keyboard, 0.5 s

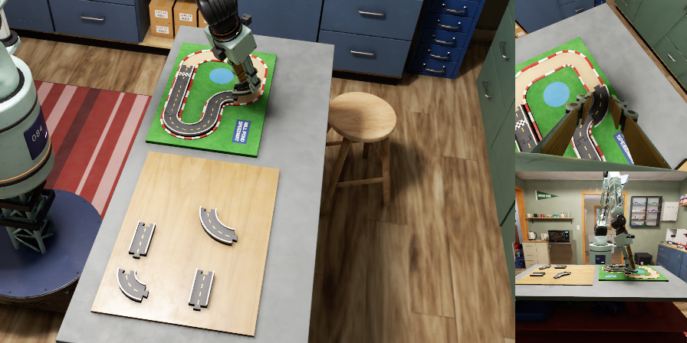R 34 1173 1438, 28 93 25, 68 -1 -73, 44. Camera 1262, 4 74 67, 100 -5 0

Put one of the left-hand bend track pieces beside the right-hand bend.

> d4 f22 w8 q2 x9
